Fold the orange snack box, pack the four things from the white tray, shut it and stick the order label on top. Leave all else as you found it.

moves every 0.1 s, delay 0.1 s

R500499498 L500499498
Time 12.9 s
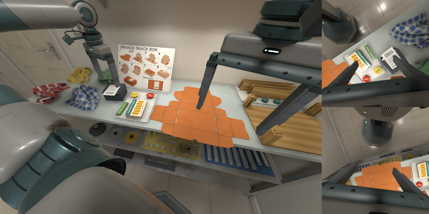C543 R543549294500600500418500558128e620496262 L434570373500600500418500558128e372503314 E536544

R500497498 L500496498
R500490498e500492501 L500490498e501492502
R500481499e500483501 L500480499e501482502
R500471499e499474501 L500471499e501474502
R500467498e499471500 L500466499e501470501
R500467498e499471500 L500467498e501471501
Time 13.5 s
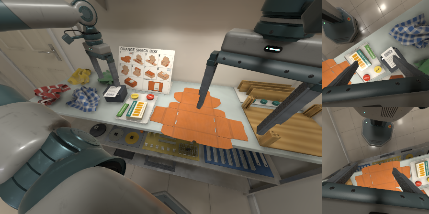C543 R543548294500600500418500558128e620496262 L434569373500600500418500558128e372502313 E536544

R500469498e499472501 L500469498e501472501
R501471498e500473501 L501470498e501473502
R501475499e501475502 L501474499e500474503
R500483498e501481502 L501482499e500480503
hold
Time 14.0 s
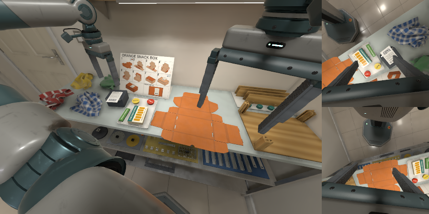C543 R543547294500600500418500557128e620495262 L434568373500600500418500558128e372502313 E536544

R500497498
hold
hold
L500498498
hold
hold
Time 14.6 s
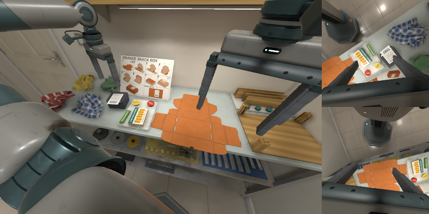C543 R543548294500600500418500558128e620496262 L434570373500600500418500558128e372503314 E536544

L500500500501500500500
L502501503503500499500
L504504507505500497500
L506506511508500496500
L509508516511500494500e492512498
L512509520514501492500e491514497
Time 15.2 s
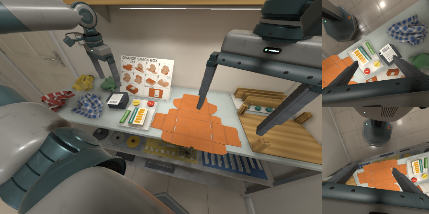C543 R543548294500600500418500558128e620496262 L435571375503600504418500558128e371504313 E536544

L517509525517502490500e489517496
L522508527519503488500
L529506529521504486500
L536502529522505485500
L543497528524507483500e489529500
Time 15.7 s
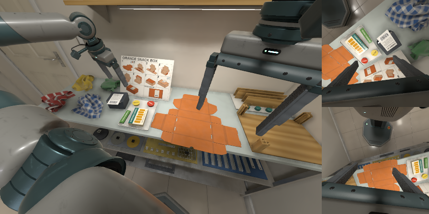C543 R543549294500600500418500558128e620496262 L442575385516595526420497560128e367511311 E536544

L550490526526510481500e489533501
L555481522528513480500e489533500
L559472518531516480500e491534502
L558462514535519481500e492531500
L554456510538522485500e493525499
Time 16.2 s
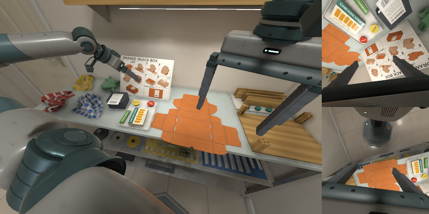C543 R543549294500600500418500558128e620496262 L461572396543574552428493569128e362523311 E536544

L546452504540523489500e494520497
L538452498541524494500e495515496
L530455492541523497500
L523461486540522500500
L519468481538520502500
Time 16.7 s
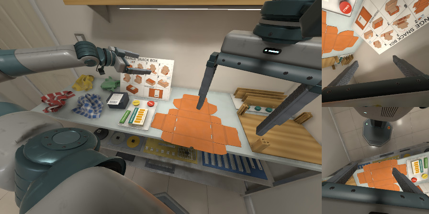C543 R543549294500600500418500558128e620496262 L479554399569534563448462577128e360531310 E536544

L516475477535519504500
L515481474532518505500
L512486473528516505500
L511491473524515505500
L508494474520513504500
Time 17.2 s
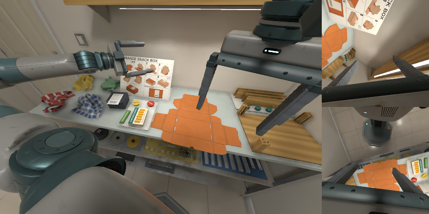C543 R543549294500600500418500558128e620496262 L485545391584510554470426561128e358535307 E536544

L507497478516510504500
L505498482512508503500
L503499488508505502500
L502499492
L501499496
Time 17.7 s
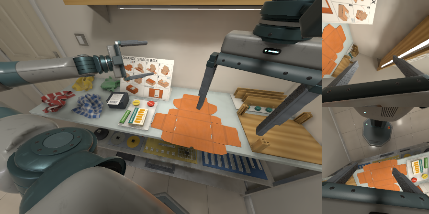C543 R543549294500600500418500558128e620496262 L488544383590504543482413546128e357535305 E536544

hold
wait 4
L501498497
hold
hold
hold
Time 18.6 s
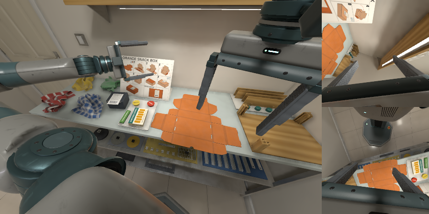C543 R543549294500600500418500558128e620496262 L488544382591504542482413545128e357536305 E536544

hold
L501498497501501500500
L504496494502503499500
L509493489504505499500
L516489483507508498500e503511511
L522485475510511498500e505514515
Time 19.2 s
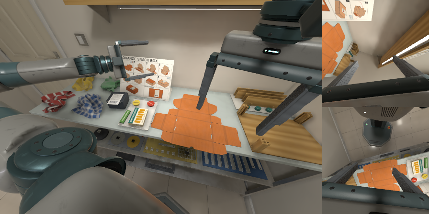C543 R543549294500600500418500558128e620496263 L490542380592502539483412544128e357536306 E536544

L528481467513515497500
L532479459516518496500
L535477450519522496500e512517528
L536477441522525496500e515518532
L536478432525528496500e518517536
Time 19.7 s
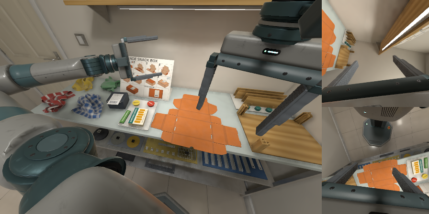C543 R543549294500600500418500558128e620496263 L501535366598492517488405528128e360542313 E536544

L534481424527530497500e522516540
L531486417530532497500e527513542
L525493412533534498500
L519502410535535500500
Re501501501 L512511411538536501500e537498545
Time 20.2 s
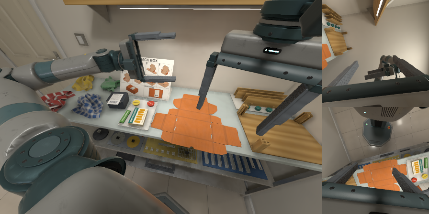C543 R543548294500600500418500558128e620496262 L514529336595491472489401493128e368547328 E536544

L506521416540536502500e541491544
L500531423543536504500e545483544
L494540431546536506500e547476542
L489546448546534508500e545470537
L485549464546531509500e547467532
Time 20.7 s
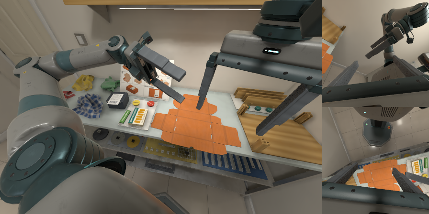C543 R543549294500600500418500558128e620496262 L515540305571524434479417448128e383544345 E536544

L484549480546529510500e545460527
L483547495546526511500e544458522
L484542509545524512500e542453517
L485535521545521512500e540453512
L486527530543518512500e537453507
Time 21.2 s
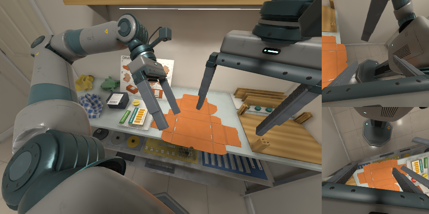C543 R543549294500600500418500558128e620496262 L509559300539572443462457418128e400529356 E536544

L488519536541515511500e533454502
L490510539538512511500e530454498
L492503539535510510500e527458496
L493497537532508509500e524462494
L495493533528507508500e520467494
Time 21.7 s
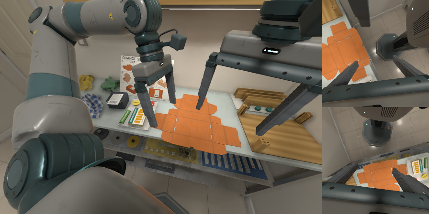C543 R542549294500600500418500558128e619496263 L504565315519597484449496414128e413511357 E536544

L496491529524505506500e517472493
L497490523519503505500e513478494
L497491517514502504500e510484495
L498494510509501503500e507489497
L499496505505501501500
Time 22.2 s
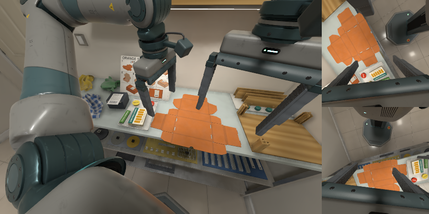C543 R542549294500600500418500558128e619496263 L503562326511599511444515419128e419501354 E536544

L500498501
hold
hold
L509510510500500500468
L518521522500500500460
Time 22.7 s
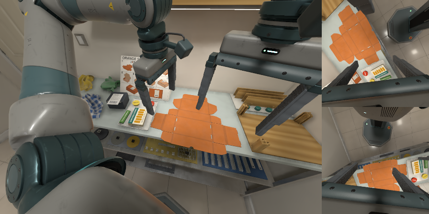C543 R542549294500600500418500558128e619496263 L502562327510598514443517420126e419499353 E536544

L525531532500500501460
L527534536501500500460e520521517
L528535537501500500462e520520516
R500499498 L527535536501500500460e519521515
L527535536501500500468e520522515
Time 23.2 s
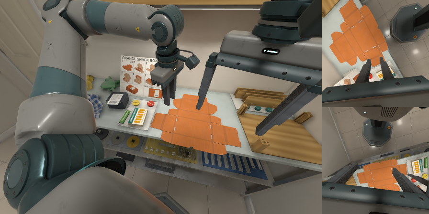C544 R542549294500600500418500558128e619496262 L512574340509599514443517420018e425506359 E536544

L527533535501500499500e519521514
L520524526
hold
hold
L501500500
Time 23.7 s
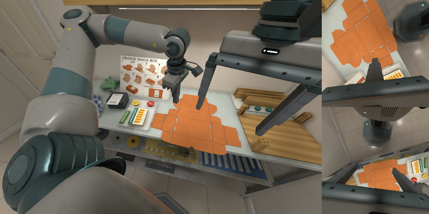C544 R542549294500600500418500558128e619496262 L520585351510599514443517420000e431513364 E536544

hold
hold
E491501
E468506
E437511
E414515
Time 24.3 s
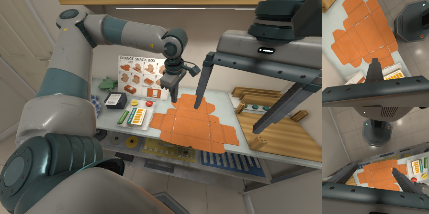C544 R540549296500600500416500554128e618496267 L515585352510598515446517418000e426513361 E534544

E410515
E430512
hold
hold
hold
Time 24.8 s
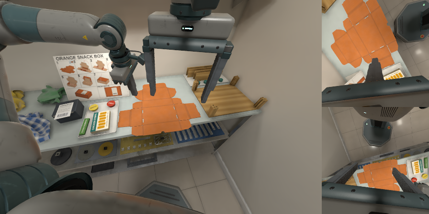C548 R512547306500600500402500518128e595495309 L467583349503598517481518403000e382511324 E511548

hold
hold
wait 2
B497499504
B488496515
B475491532
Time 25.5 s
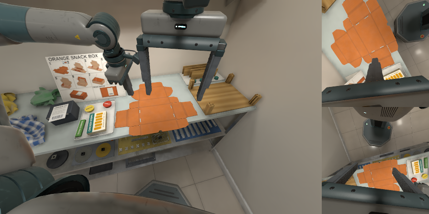C548 R510547306500600500401500516128e593494311 L465583348503598517483517403000e380511321 E510548

B463487547
B455483559
B449481566
B447480570
B449480567
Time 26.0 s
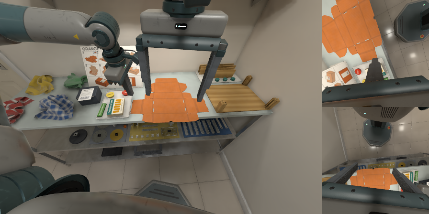C548 R510547305500600500401500516128e594494311 L465583348503598517484518403000e380511321 E510548

B455482560
B463486549
B474491535
B487495518
hold
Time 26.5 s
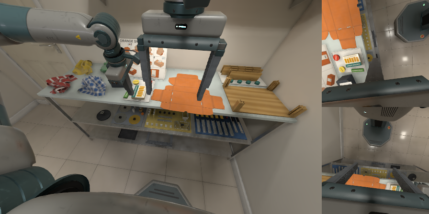C548 R510547307500600500401500516128e593495313 L465583349503598518483518403000e380512323 E510548

hold
hold
hold
hold
hold
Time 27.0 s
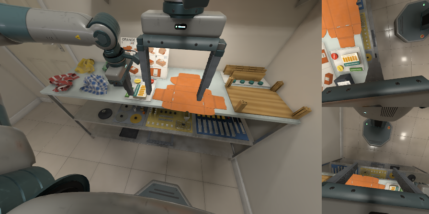C548 R510547306500600500401500517128e593494310 L465583348503598517483517403000e380511321 E510548

hold
hold
R515509514502507502489 L508503510501500500500
R529518527504514503479 L514506520503500500500
R542526539506520504500 L520508529504500499500
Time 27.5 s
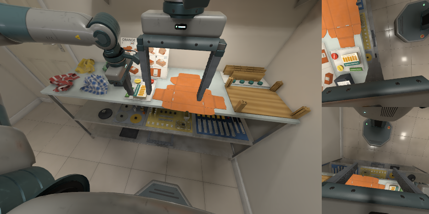C548 R511548307500600500402500518119e594495311 L465583349503598517484518403000e380511322 E510548

R548529544507523504489e552526489 L524510533505501499500
R548530546507524505500e551526486 L523510534505501499500
R547529545507524504489e549527485 L522510534505501499500
R547529545507523504500e546529485 L521510533506500499500
R548529545508523504490 L522510534506500499500
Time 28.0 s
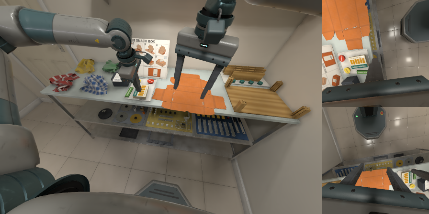C548 R527559324495599509411491546085e613505307 L473587362504597522483523404000e388514328 E510548

R549529546508523504500 L522511534506500499500
R549530546508524504489 L522511534505500499500e524506515
R549530546508524504500 L522510534505501499500
R548529546508524504489 L522510534505501499500
R548529546507523504500 L522510534505501499500
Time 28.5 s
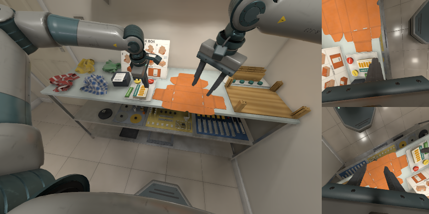C548 R546571343494598520431481570064e629517301 L481592376505596529483529406000e397516334 E510548

R548529546507523505490e523526486 L522510534506500499500
R548529546508523505500 L522510534506500499500
R548529546508524504489 L522510534506500499500
R549528546508524504500 L521510533505500499500
R549528546508524504489 L521510534505501498500
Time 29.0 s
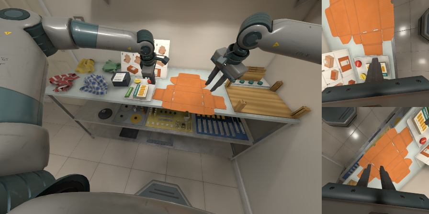C548 R565583362496595531458470586032e639527295 L490596390506593535483536408000e406519340 E510548

R548529546508523504500 L521510534505501498500e525511511
R549529546508523504490 L521510534505501499500
R548529546508523504500 L521510534506500499500
R549528546508524504489 L521510534506500499500
R548528546507524504500 L521510534506500499500
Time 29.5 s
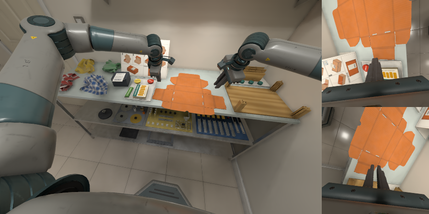C548 R584595381502592540490460591011e643537293 L499601404508591541483541411000e416523344 E510548

R546527543507523504500e495520508 L520509532505501499500
R533519531506516503500e495512507 L514507523
Re497506504 L508503512
R506502506 L502500504502500499500
hold
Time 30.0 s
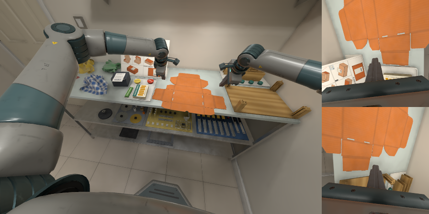C548 R600605396508589545516454587000e642543294 L505605415508589545483546413000e424528347 E510548

hold
R499499500500501500500
hold
hold
hold
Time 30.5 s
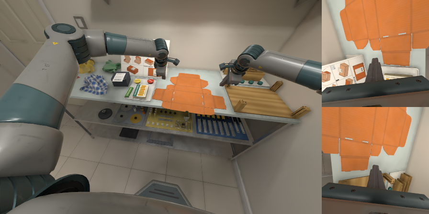C548 R601605397509588546517453587000e642543294 L506605415509588546483547413000e424528347 E510548

hold
hold
R497498498 L498498499
R497497498
hold
hold
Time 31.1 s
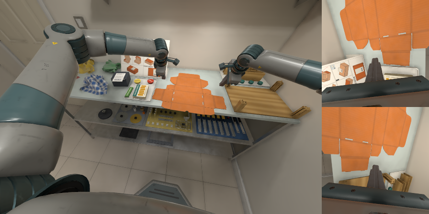C548 R600604397509588546517453587000e642543294 L506604415509588546483547413000e424528347 E510548

hold
R499502500499500500500 L499502500499500500500
R500517507494500501500 L499517506494500501500
R501534514489500502500 L500535514489500502500
R502549520485500503500 L501549520484500503500
R503554523483500504500 L502554523483500504500
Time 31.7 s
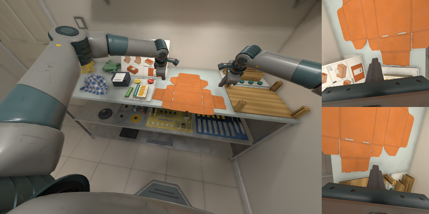C548 R600608399508590542518457589000e639545298 L506608417508590542482543411000e427531348 E510548

R502550520484500503500 L502549519484500503500
R502541515486500503500 L502541514487500503500
R500531509 L500531509491500502500
R500523505 L499524505
R500517502 L499517502499500500500
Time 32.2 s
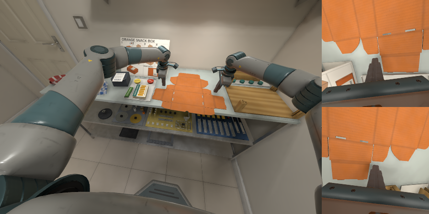C548 R601628406504598521519478596000e625553310 L506628424504598521481522404000e444546350 E510548

R500513501 L500513500
R499508499 L500508500
R499504499
L499503499
hold
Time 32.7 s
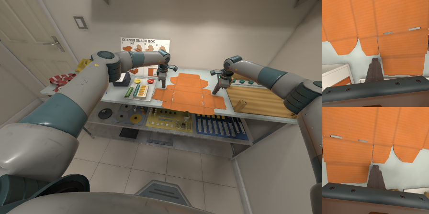C548 R602632407504598521519479596000e623556311 L506632426504598520481521404000e446550351 E510548

hold
R498503490499499500500 L498503488
R497502480 L497502477500499500500
R497502467499498500500 L496502462
R498502458499498500500 L496502450499498500500
R499502453499498500500 L497502444498497500500e472488498
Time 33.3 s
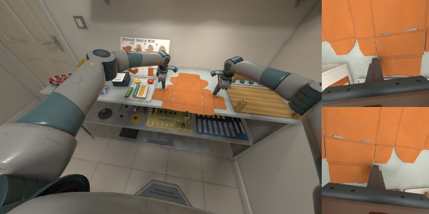C548 R601632403504598521518478596000e626555308 L506632421504598522482522404000e441547350 E510548

R499502454499497500500 L497502444498497500500e476489498
R500502457 L498502449e482489498
R500502462 L498502455498498500500
R500502468 L498502464
R499502474498499500500 L499502472
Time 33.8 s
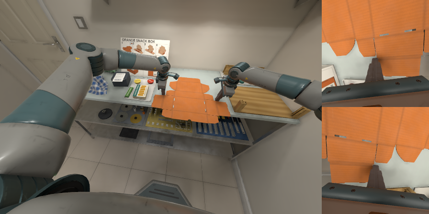C548 R601632388504597522515477596000e639555298 L505633403503598522485522404000e430542350 E510548

R499502481 L499502481
R500501487 L499501487
R500492493 L500493493499500500500
R498482497498500501510 L500482494
R485468498498499507509 L500469484501501495500
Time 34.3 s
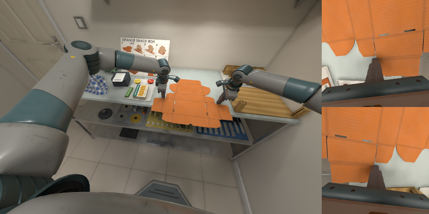C548 R601632381503598521514478597000e642554294 L505633395503598520485521403000e428541349 E510548

R469460496498499513505 L499460469503503491500
R455461493497498518500 L497462454505504486500
R447467492496498521508 L497468444505505484500
R444477492496497523500e495503506 L496478439505506483500
R442486492496497524508e495510504 L497488435505506482500e445506482
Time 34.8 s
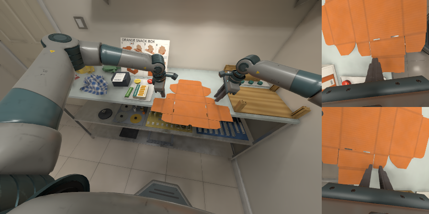C548 R590620380487597518516484597023e642551294 L505620384515596525485527405000e415534346 E510548

R443491492496498524500 L497493432505506481500
R442492491496498524509 L498495430505506480500
R443493491496498524500 L497495429505507480500
R446493491497498523500 L497495433505507481500
R461495493498498517500 L498496451504505486500e469526484
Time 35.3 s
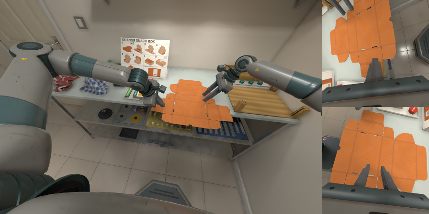C548 R567615377456589511516495599040e641556295 L504616358541586530485539409000e394540338 E510548

L500497472e484514491
R492497498 Le494505497
hold
L500499498
hold
